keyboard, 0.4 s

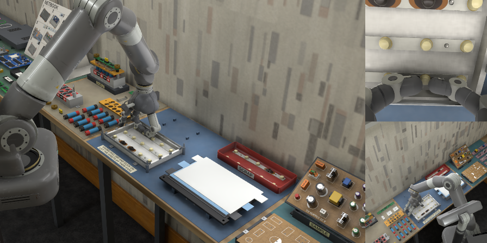R -112 881 1430, -1 100 0, -67 -1 74, 7, tips 0 -17 158, 30 106 171, 0 13 159, -30 108 170. Base. Camera 899, 2 50 86, 100 -3 0

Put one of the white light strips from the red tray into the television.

> z8 thumb 0 -6 1 middle 0 7 1 ring 0 2 -2
